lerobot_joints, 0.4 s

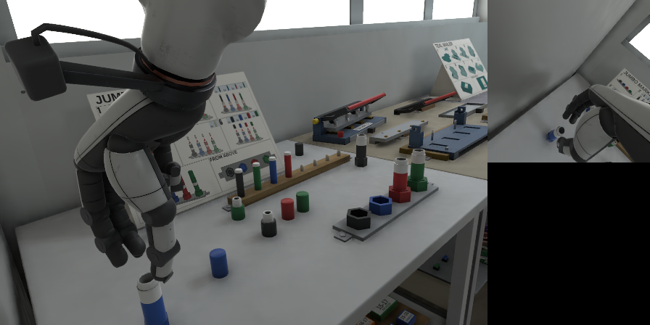R joints -64 12 94 -46 56 40, 399 540 966, 0 -1 -100, 91 42 0, 42, tips 21 35 176, 34 98 178, 9 98 178, -14 57 94, -31 55 85. Torso joints 376. Base. Camera 60 553 1167, 87 -37 -32, -42 -90 -10
{"j1.pos": -64.0, "j2.pos": 12.0, "j3.pos": 94.1, "j4.pos": -45.8, "j5.pos": 56.3, "j6.pos": 39.5, "grip.pos": 31, "thumb_x.pos": 20.8, "thumb_y.pos": 34.9, "thumb_z.pos": 176.4, "index_x.pos": 33.6, "index_y.pos": 98.3, "index_z.pos": 177.7, "middle_x.pos": 9.4, "middle_y.pos": 98.3, "middle_z.pos": 177.5, "ring_x.pos": -13.9, "ring_y.pos": 57.4, "ring_z.pos": 93.8, "little_x.pos": -30.5, "little_y.pos": 55.5, "little_z.pos": 84.8, "t1.pos": 376.2, "forward.pos": 0.0, "left.pos": 0.0, "turn_left.pos": 0.0}

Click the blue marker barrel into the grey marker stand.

{"j1.pos": -63.9, "j2.pos": 12.9, "j3.pos": 96.4, "j4.pos": -46.4, "j5.pos": 52.9, "j6.pos": 42.8, "grip.pos": 31, "thumb_x.pos": 20.9, "thumb_y.pos": 35.4, "thumb_z.pos": 176.4, "index_x.pos": 33.6, "index_y.pos": 97.9, "index_z.pos": 177.7, "middle_x.pos": 9.4, "middle_y.pos": 97.9, "middle_z.pos": 177.5, "ring_x.pos": -13.9, "ring_y.pos": 57.4, "ring_z.pos": 93.9, "little_x.pos": -30.2, "little_y.pos": 55.5, "little_z.pos": 84.9, "t1.pos": 376.1, "forward.pos": 0.1, "left.pos": 0.1, "turn_left.pos": 0.0}
